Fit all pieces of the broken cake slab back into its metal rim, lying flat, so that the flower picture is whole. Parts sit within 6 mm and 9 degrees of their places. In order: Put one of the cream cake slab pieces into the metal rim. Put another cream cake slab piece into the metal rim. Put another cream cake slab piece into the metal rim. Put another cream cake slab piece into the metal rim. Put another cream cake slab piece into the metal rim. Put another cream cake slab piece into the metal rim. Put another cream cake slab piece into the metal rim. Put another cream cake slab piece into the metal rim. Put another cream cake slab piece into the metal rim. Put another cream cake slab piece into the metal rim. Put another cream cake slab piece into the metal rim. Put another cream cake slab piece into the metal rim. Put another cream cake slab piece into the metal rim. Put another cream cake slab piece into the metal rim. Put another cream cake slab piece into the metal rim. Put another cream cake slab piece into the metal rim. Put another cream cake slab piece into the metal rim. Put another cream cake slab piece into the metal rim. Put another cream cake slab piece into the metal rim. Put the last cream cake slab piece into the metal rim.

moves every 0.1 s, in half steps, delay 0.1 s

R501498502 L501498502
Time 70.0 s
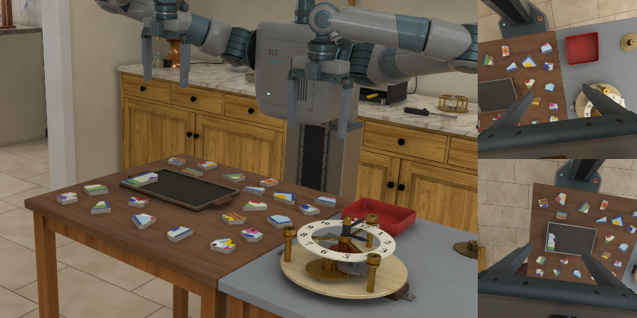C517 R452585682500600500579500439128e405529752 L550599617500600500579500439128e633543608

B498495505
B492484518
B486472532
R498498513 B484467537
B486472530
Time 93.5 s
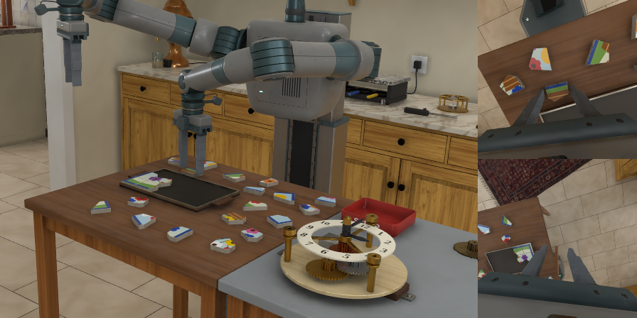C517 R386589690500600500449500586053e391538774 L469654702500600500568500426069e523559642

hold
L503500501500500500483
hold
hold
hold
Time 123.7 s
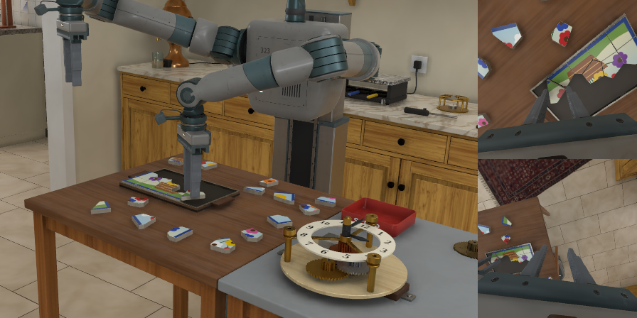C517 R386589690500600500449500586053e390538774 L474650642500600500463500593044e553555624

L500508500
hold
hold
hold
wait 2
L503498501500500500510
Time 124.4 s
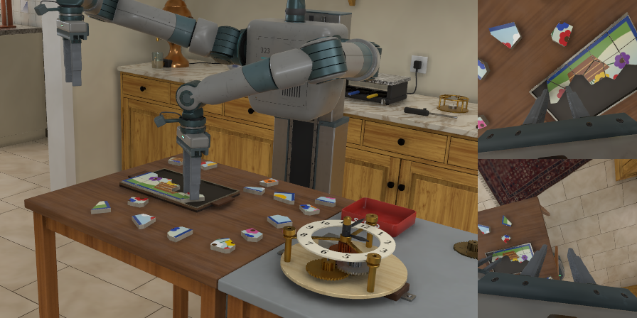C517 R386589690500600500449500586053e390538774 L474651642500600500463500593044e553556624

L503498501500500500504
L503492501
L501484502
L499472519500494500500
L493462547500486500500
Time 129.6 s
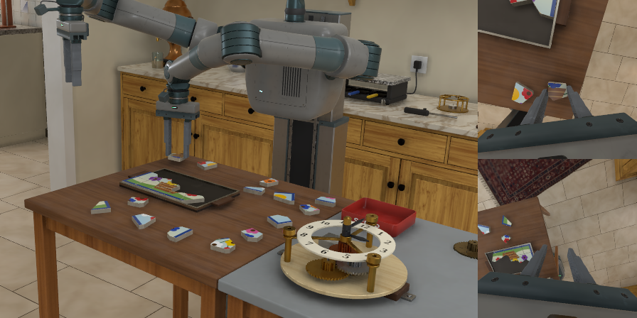C517 R386589690500600500449500586053e391537774 L456649729500600500405500530049e505551665

L511482440500574500500
L512492428500590500500
L513496421500598500500
L514498418500602500500
L514498418500604500500
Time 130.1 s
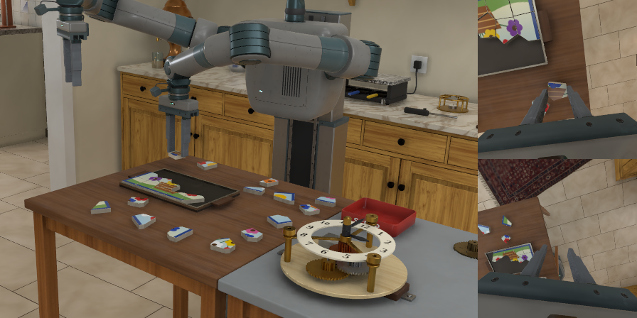C517 R386589690500600500449500586053e391537774 L458646717500600500432500574049e512552655

L515498417500604500500
L515498417500604500500
L515498417500604500500
L514498418500604500500
L514498418500606500500
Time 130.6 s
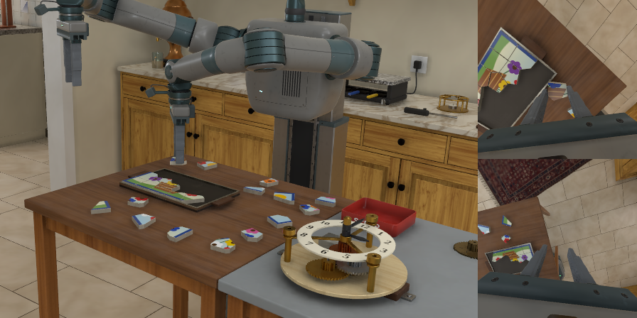C517 R386589690500600500449500586053e391537774 L460646701500600500495500600049e521555645

L514498418500606500500
L515498417498606501500
L514498418498604501500
L514498418500604500500
L514498418500604500500e542506469
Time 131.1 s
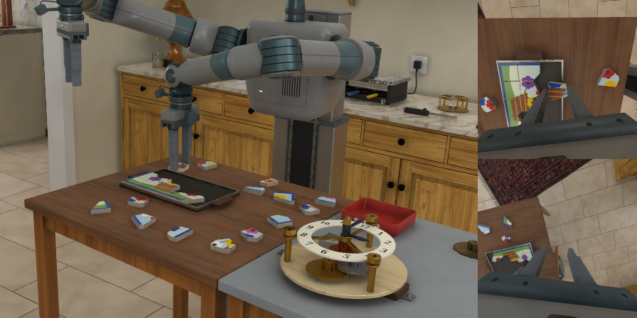C517 R386589690500600500449500586053e390538774 L463646685500600500561500579049e531557636

L514498418500604500500
L514496418500606500500
L514496418500606500500
L515500417500604500500
L514504418498604501500
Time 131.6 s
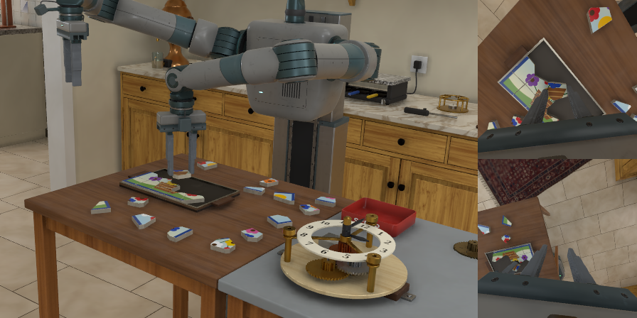C517 R386589690500600500449500586053e391538774 L465646669500600500598500521049e539559630

L514506423498596501500
L512508433498586501500
L510508450500564500500
L507508469500540500500
L503504485500520500500
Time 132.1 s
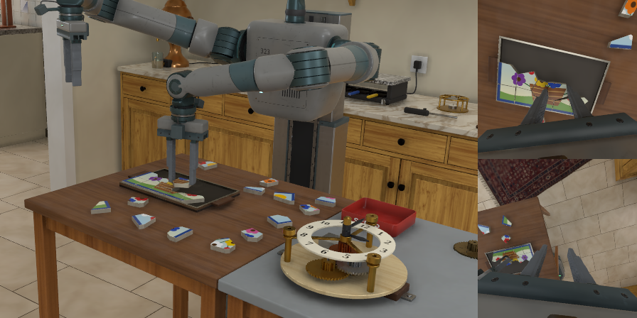C517 R386589690500600500449500586053e391538774 L467648655500600500593500464049e545562627

hold
hold
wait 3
L503498501500502500500
hold
hold
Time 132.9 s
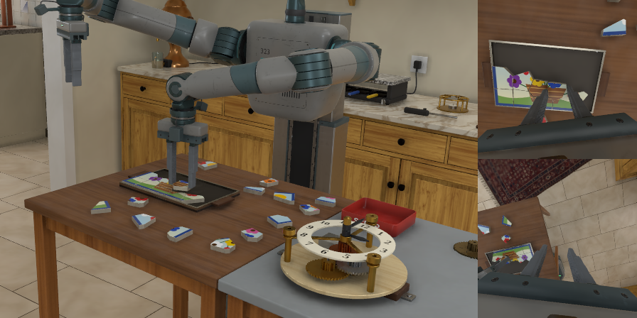C517 R386589690500600500449500586053e391538774 L467649654500600500591500458049e545562627

hold
L505500502
L505502502500502500500
L505508502
L503510501
L500512500
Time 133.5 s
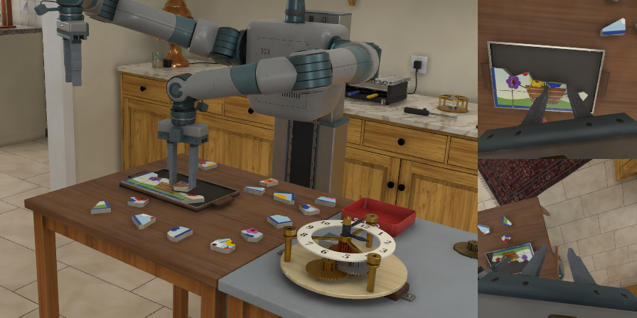C517 R386589690500600500449500586053e391538774 L467650654500600500591500458049e545563627

L497510499
hold
L500504500
hold
hold
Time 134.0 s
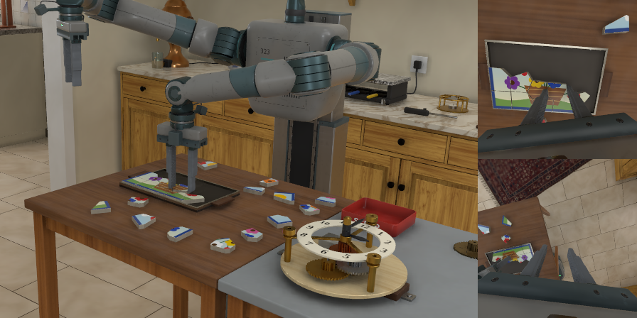C517 R386589690500600500449500586053e391538774 L466651654501600500591500457049e545564627

hold
L503498501500500500510
L503498501500500500504
L503496501
L503490501
L496482497498498501500
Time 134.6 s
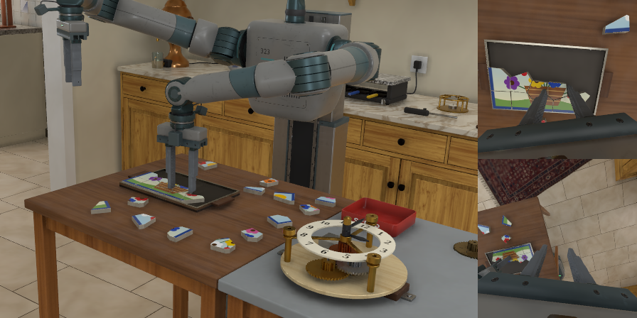C517 R386589690500600500449500586053e391538774 L466651654501600500591499457053e545564627

L476472483498494501500
L449468468500488500500e466488520
L415474445500482500500e440498536
L391484431501476502504
L381498424501474502500
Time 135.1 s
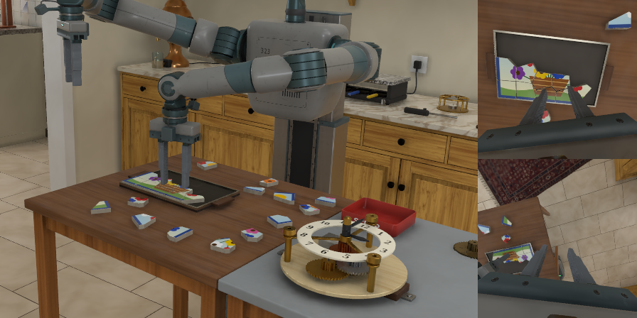C517 R386589690500600500449500586053e390538774 L458647648501600500593499463053e537563631

L388504428499476503500
L418508446498482501500
L448506466
hold
L492500493
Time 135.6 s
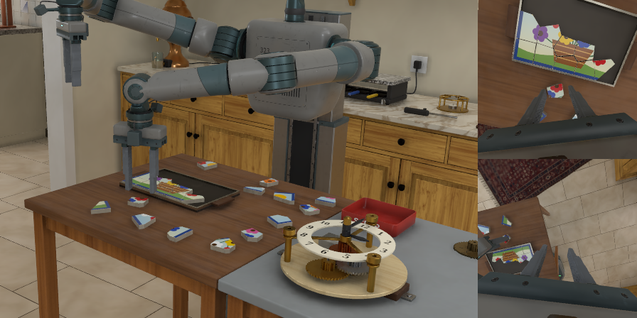C517 R386589690500600500449500586053e390537774 L440648637501600501597499476057e524567641

hold
hold
hold
hold
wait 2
L503502501
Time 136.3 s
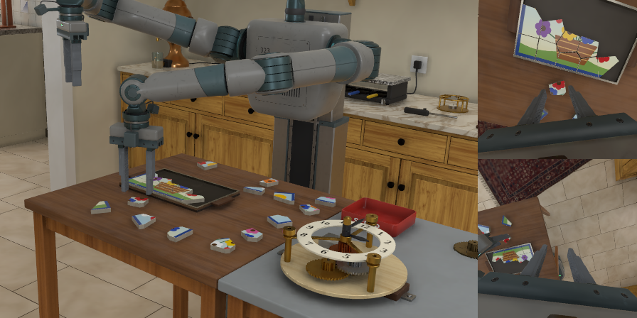C517 R386589690500600500449500586053e391537774 L439648637500600500597500476057e524567641

L503508501
L503518501
L503524501
L503526501
L503526501
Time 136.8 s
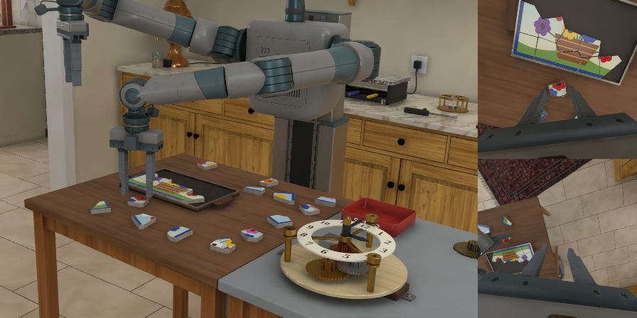C517 R386589690500600500449500586053e390537774 L439651636500600500597500476057e523569642

L503520501
L503512501
hold
hold
L503498501500500500483
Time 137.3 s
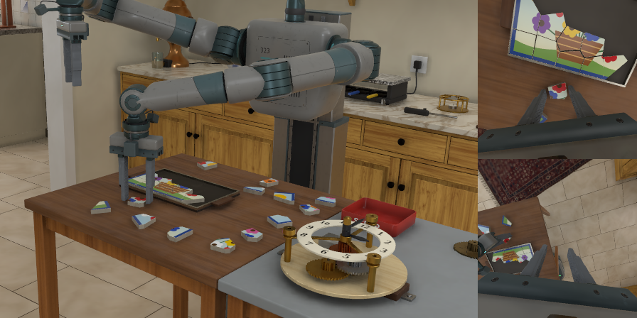C517 R386589690500600500449500586053e390537774 L439654636500600500597500476057e523571642

hold
hold
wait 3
L505488502
L505476502
L505458502500496500500
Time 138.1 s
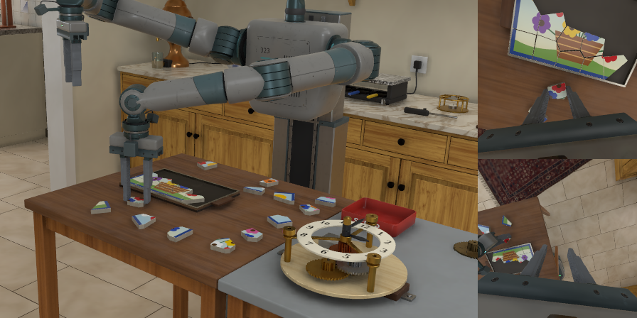C517 R386589690500600500449500586053e390537774 L439654637501600500597500476045e523571642

L508450503500490500500
L517456507500468500500
L528470510500444500500
L541482513500420500500
L549492515500404500500
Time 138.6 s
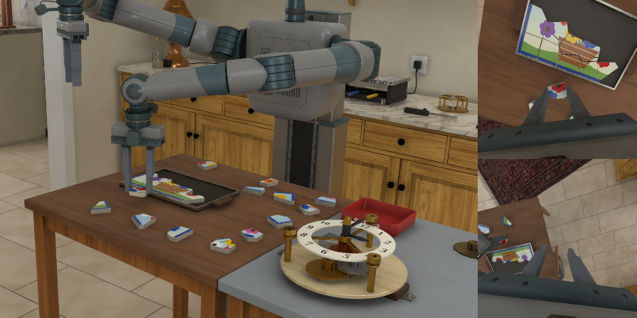C517 R386589690500600500449500586053e390537774 L441647637500600500600500494045e527565639

L554496517501394502500
L555496519501390502500e539478471
L557496518500388500500
L556496520502386499500
L555498519502386499500
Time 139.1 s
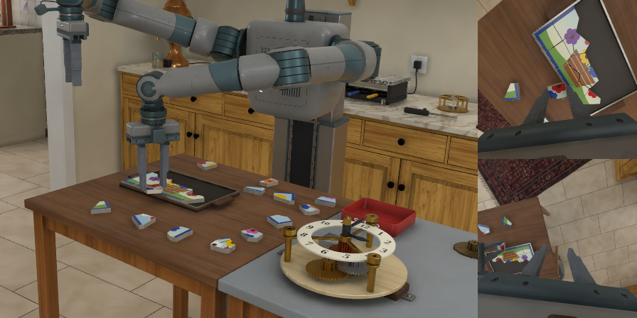C517 R386589690500600500449500586053e390537774 L451646640500600500580500560045e535561633

L555498519500386500500
L555498519500386500500
L557498518500388500500
L557498518500388500500
L557498518500388500500e533478485
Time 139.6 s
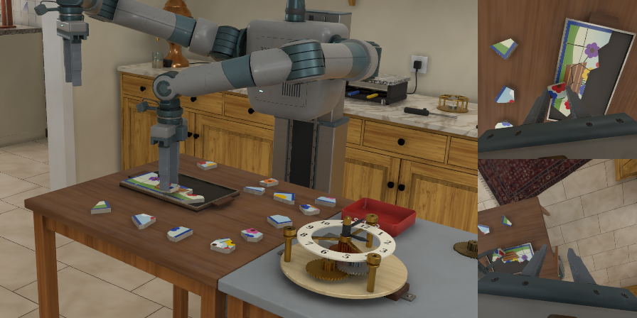C517 R386589690500600500449500586053e390537774 L461646644500600499517501599045e543556628

L555498519502386499500e534474487
L555498519502386499500
L554498517500386500500
L555502519500388500500
L551506516500396500500
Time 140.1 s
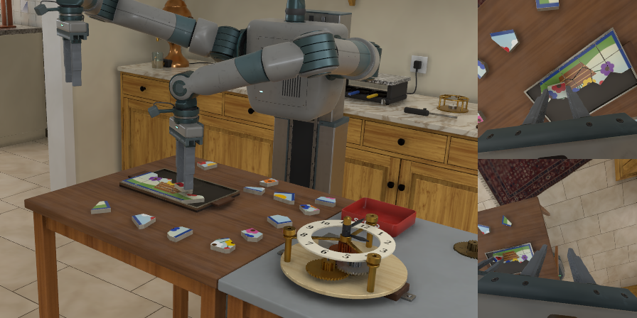C517 R386589690500600500449500586053e390538774 L471646647500600500444500583045e550551626

L547510516500408500500
L535510511502432499500
L522508507500456500500
hold
hold
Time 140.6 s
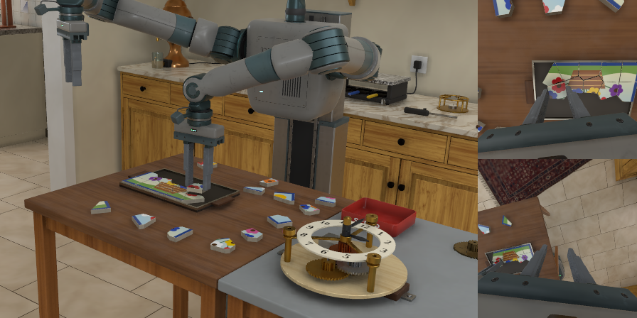C517 R386589690500600500449500586053e390538774 L478648650500600500411500545045e554550624

hold
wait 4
L504500503500498500500
L504502503
L504508503500496500500
L503512501
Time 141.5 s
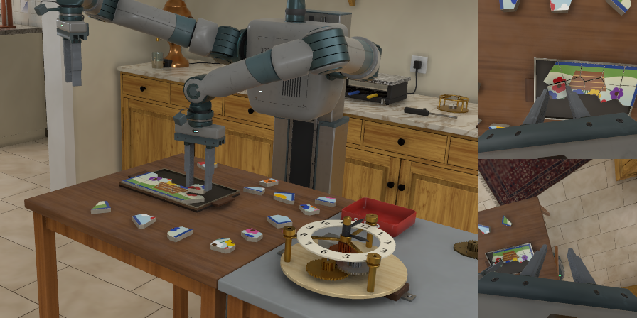C517 R386589690500600500449500586053e390538774 L478649650500600500410500543045e554550624

L500512500
L498512501
hold
L500504500
hold
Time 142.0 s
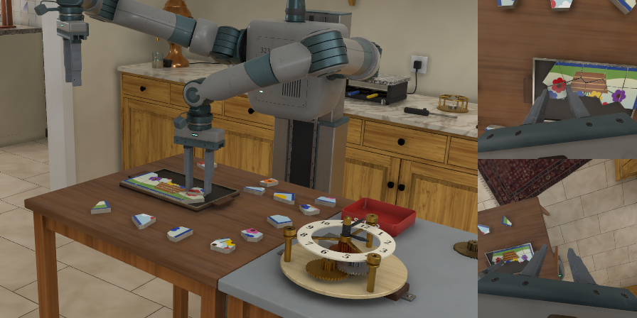C517 R386589690500600500449500586053e390538774 L478651650500600500409500542045e553552625

hold
L503498501
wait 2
L503498501500500500510
L503498501500500500504
L503492501
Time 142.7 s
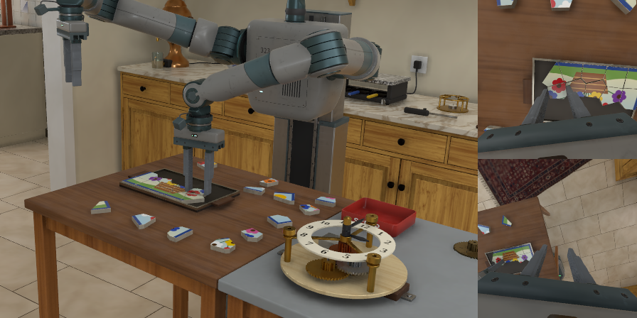C517 R386589690500600500449500586053e390538774 L478651650500600500409500542049e553552625

L503484501
L501472484500502500500
L496462454500504500500
L491462414500508500500
L487470376500510500500
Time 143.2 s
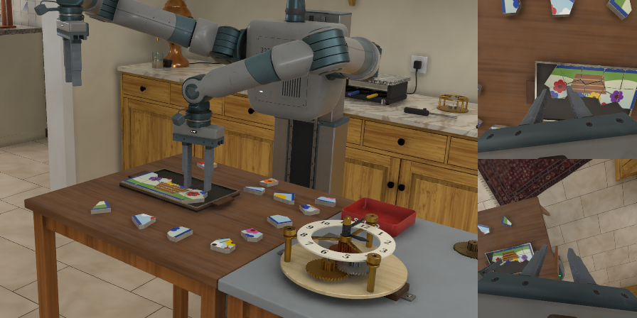C517 R386589690500600500449500586053e390538774 L477647644501600500410501543049e554550624

L484482348501512502503
L484490332501514502500e503528494
L483498326498514501500
L482502324498514501500
L482508331498514501503
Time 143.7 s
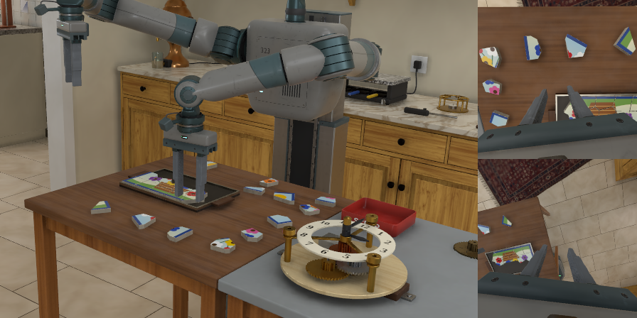C517 R386589690500600500449500586053e390538774 L473645613500600501414500551052e555555623

L484514344498514501500
L488516373
L493514413496508502500
L498510454
L500504479
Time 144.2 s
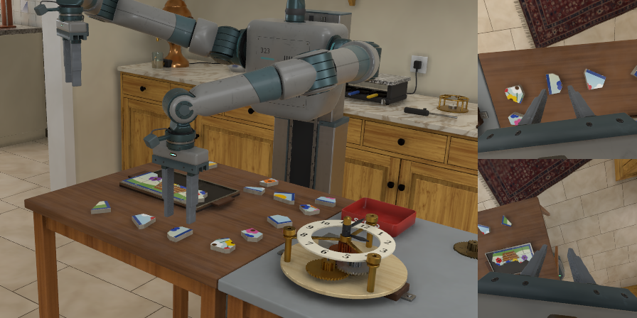C517 R386589690500600500449500586053e390538774 L471648590500600501418500557055e547564626

hold
hold
hold
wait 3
L503502501
L503508501
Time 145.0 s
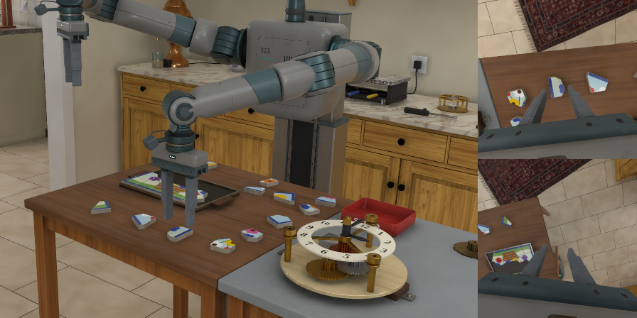C517 R386589690500600500449500586053e390538774 L471648589500600500418500557055e547564626

L503518501
L503524501
L503528501
L503526501
L501520502
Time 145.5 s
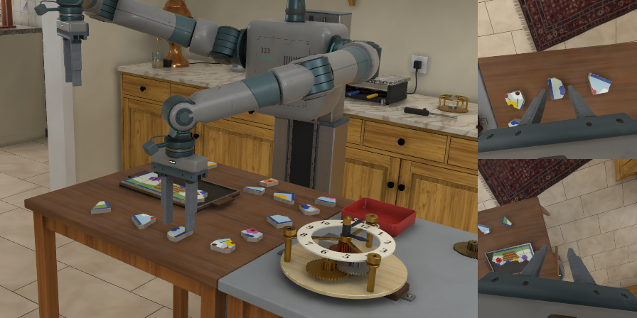C517 R386589690500600500449500586053e390538774 L471652589500600500418500557055e546567626

hold
hold
L503500501
L505498502500500500483
hold
L504498503
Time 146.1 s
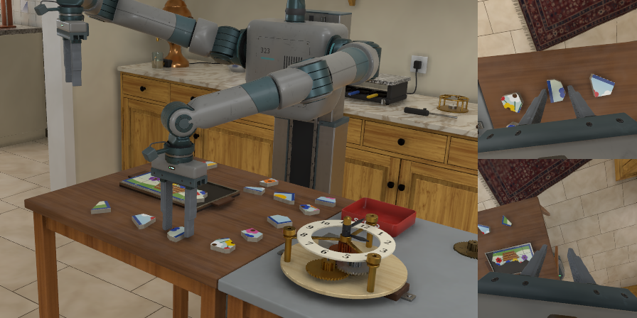C517 R386589690500600500449500586053e390538774 L471654589500600500418500557055e546568626

L503498501
hold
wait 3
L503488501
L504476503
L504458507
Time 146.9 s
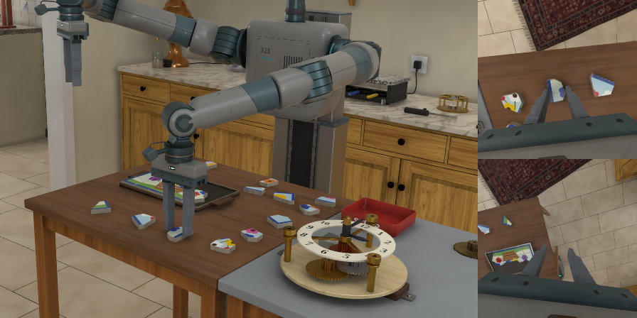C517 R386589690500600500449500586053e390538774 L470654589500600500418500557042e546568626

L509450518
L518456547
L528468580500502500500
L540482615
L548490640502504499500
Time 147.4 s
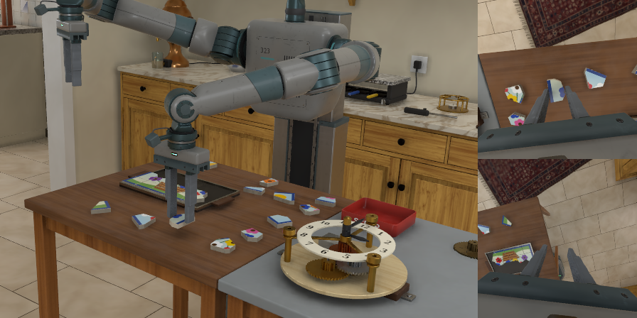C517 R386589690500600500449500586053e390538774 L473647596500600499418500557042e554560623

L553496653502504499500e557458484
L552498660
L553500662502504499500
L554504659504504498500
L551506649
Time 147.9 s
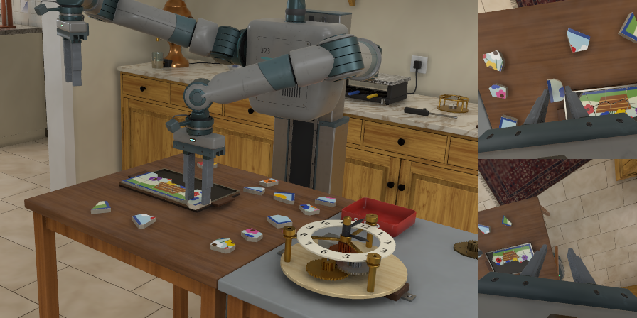C517 R386589690500600500449500586053e390538774 L482646625500600499420501559042e563552621

L545510632503504501500
L533510598
L522508563
hold
L507502512502500499500
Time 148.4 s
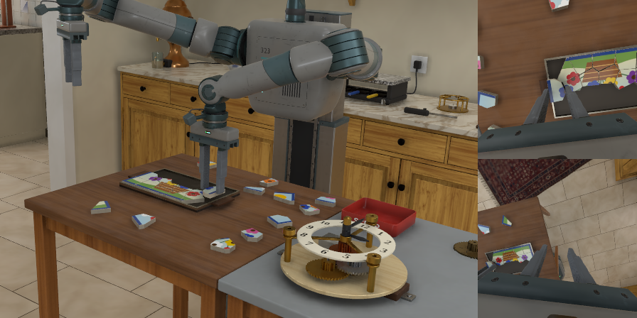C517 R386589690500600500449500586053e390538774 L488648646500600499421500561042e564550621

hold
hold
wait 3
L503500501
L503502501
L503506501
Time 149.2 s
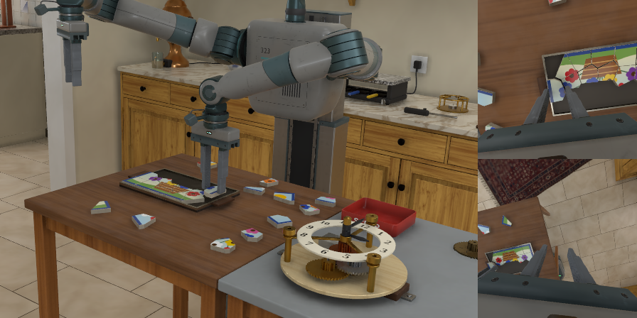C517 R386589690500600500449500586053e390538774 L488649647500600500421500561042e564551621

L503508501e492502502
L501508502
L499506503
L499506503
L501506502
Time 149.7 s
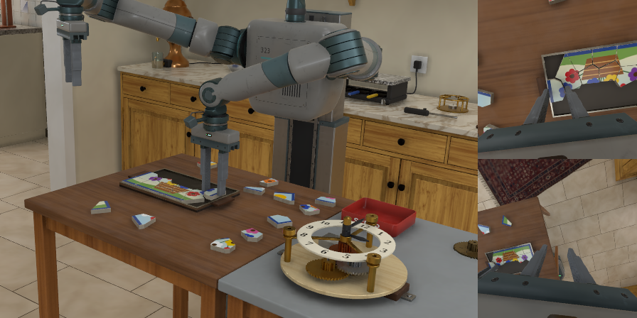C517 R386589690500600500449500586053e390538774 L488650647500600500421500561042e563551621

L502504499
hold
L502500499
L502500499
hold
hold
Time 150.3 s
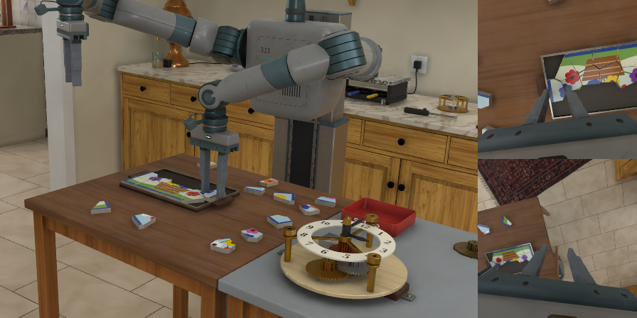C517 R386589690500600500449500586053e390538774 L488651646500600500421500561042e563551621

hold
L503498501500500500510
L503498501500500500504
L503496501
L503490501
L504480495
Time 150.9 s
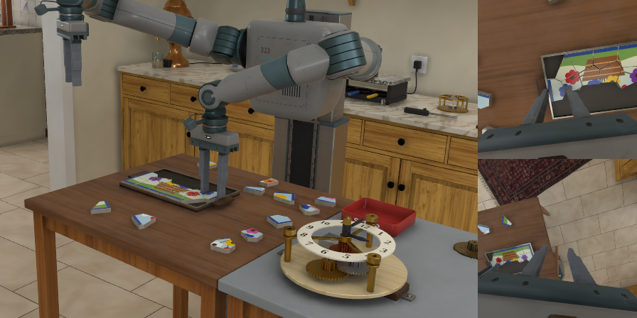C517 R386589690500600500449500586053e390538774 L488651646500600500421500561046e563551621

L515468476500502500500
L524460451500506500500
L539464419500510500500
L552474392500514500505
L559486376500516500500
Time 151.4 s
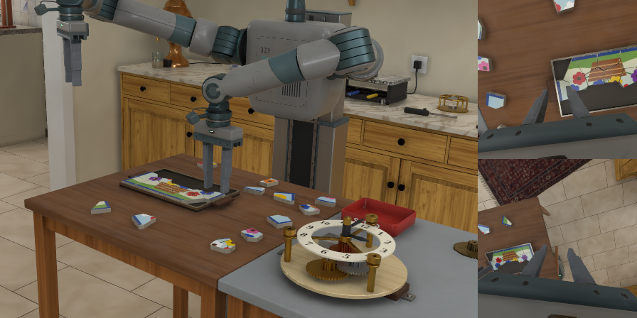C517 R386589690500600500449500586053e390538774 L492645636500600500423500564051e571549619

L562494368500518500503
L563498365498518501500
L563498365498518501504e564518489
L564500365498516501500e554516492
L563504365500516500504e546518494
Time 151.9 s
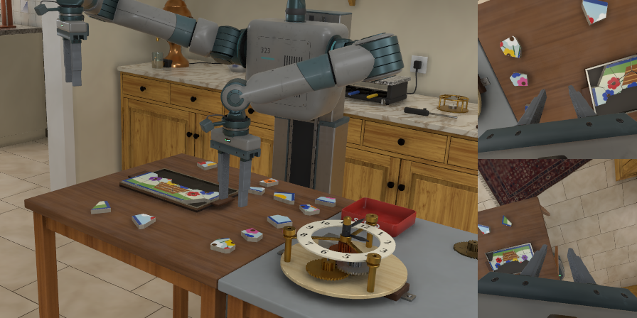C517 R386589690500600500449500586053e390538774 L504645611500600500432500573058e586552616

L560512374500516500500
L554516388498514501500
L539516419497512499500
L525512449
L512506476
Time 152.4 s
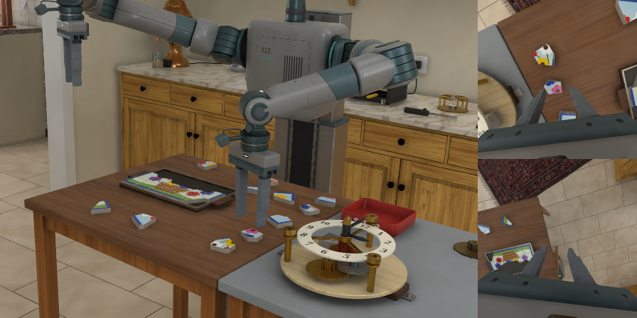C517 R386589690500600500449500586053e390538774 L513647590500600500438500579062e591556615

hold
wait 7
L501498502
hold
hold
L501504502
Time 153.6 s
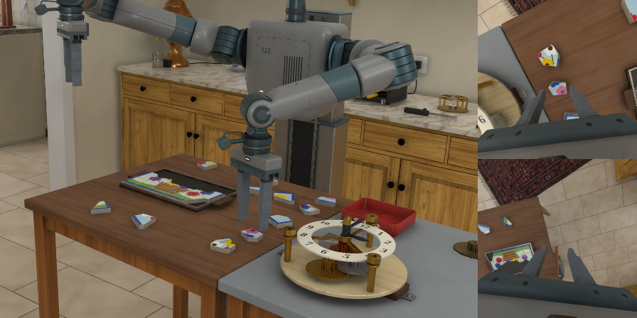C517 R386589690500600500449500586053e390538774 L514648589500600500439501579062e591556615

L501510502
L501518502
L501524502
L501528502
L503526501
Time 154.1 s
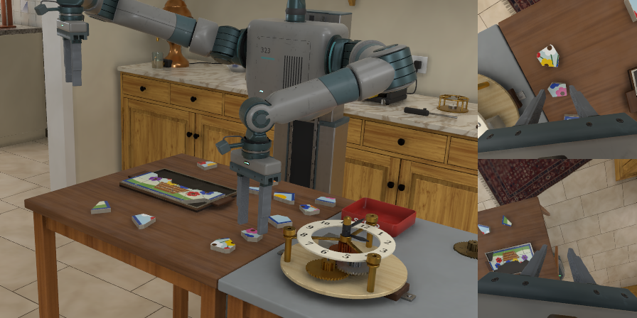C517 R386589690500600500449500586053e390538774 L513652589501600500439501579062e591558615

L502520499
hold
hold
L501500502
L501500502501500502483
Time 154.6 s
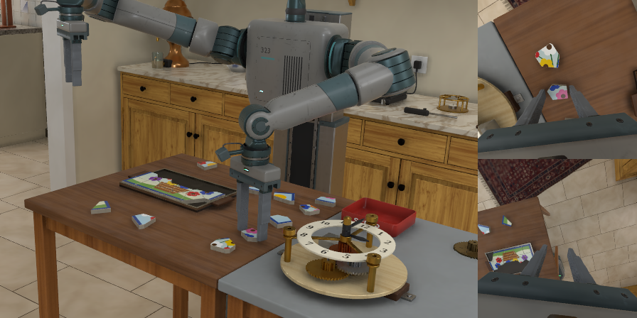C517 R386589690500600500449500586053e390538774 L513654589501600500439501579062e590560615

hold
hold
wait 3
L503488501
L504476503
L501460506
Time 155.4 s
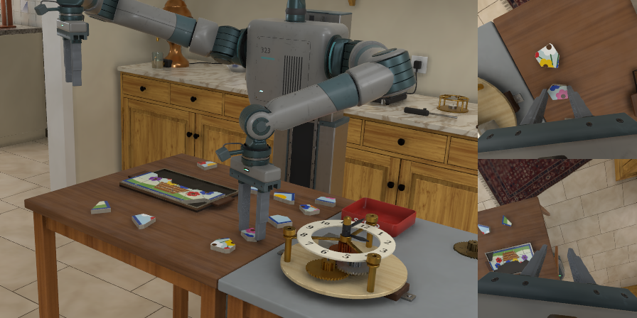C517 R386589690500600500449500586053e390538774 L513654589500600500439500579050e591560615

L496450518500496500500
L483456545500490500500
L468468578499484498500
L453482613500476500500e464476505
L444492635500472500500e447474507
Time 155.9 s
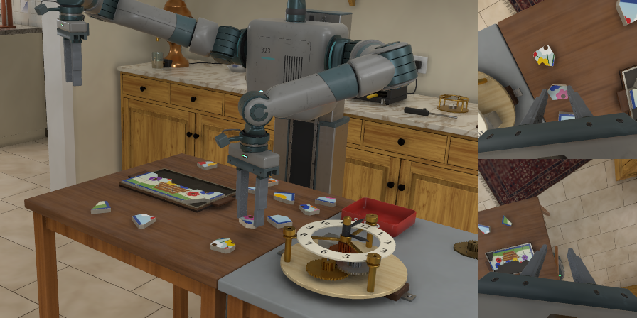C517 R386589690500600500449500586053e390538774 L510647596500600500435500576051e589554616

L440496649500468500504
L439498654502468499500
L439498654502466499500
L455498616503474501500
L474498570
